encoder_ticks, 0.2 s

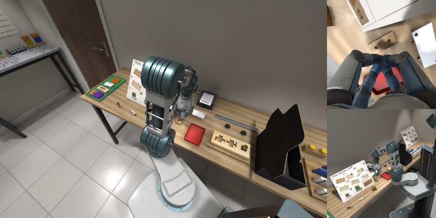R joints 10 58 1 129 0 49 72, 331 -292 80, 0 -1 -100, -77 -64 1, 1, tips 0 -13 156, 10 0 157, 0 7 157, -9 0 157. Torso joints 588. Base. Camera 3 116 698, 53 -41 -74, -61 -79 0
2161,2704,2064,3518,2051,2604,2872,1,0,-13,156,10,0,157,0,7,157,-9,0,157,588,0,0,2048

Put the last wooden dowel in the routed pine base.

2232,2722,2047,3491,2049,2657,2763,0,0,12,140,-25,0,129,0,-28,129,27,0,128,588,0,0,2048
